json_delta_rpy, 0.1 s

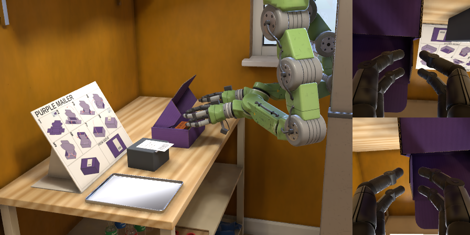R 451 -140 125, 97 0 -24, 1 100 3, 24, tips 18 -20 147, 18 20 147, -18 20 147, -18 -20 147. L 446 71 124, 97 3 -25, -4 100 -3, 24, tips 18 21 146, 18 -20 146, -18 -20 147, -18 20 147. Base. Camera -104 1612 656, 35 -89 -31, -93 -35 -4

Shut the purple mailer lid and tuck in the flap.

{"right": {"position": {"x": -0.5, "y": 0.3, "z": -0.6}}}
